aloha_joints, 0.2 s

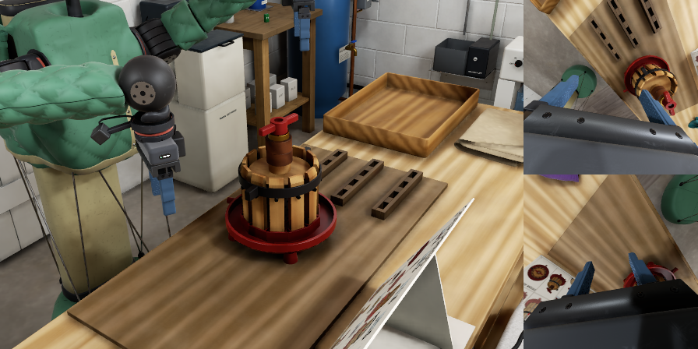R joints 115 49 -103 93 -74 95 -24, 818 -320 1115, 0 0 -100, -92 40 0, 62. L joints 131 44 -105 102 120 -97 102, 702 201 1255, 0 0 -100, 72 -70 0, 110. Torso joints 572. Camera 1528 -812 1629, -60 63 -49, 73 68 -3
[2.285, 0.771, -1.841, 1.788, 2.100, -1.697, 1.782, 1.00, 2.011, 0.862, -1.805, 1.628, -1.289, 1.655, -0.418, 0.57, 0.572]

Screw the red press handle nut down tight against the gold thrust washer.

done
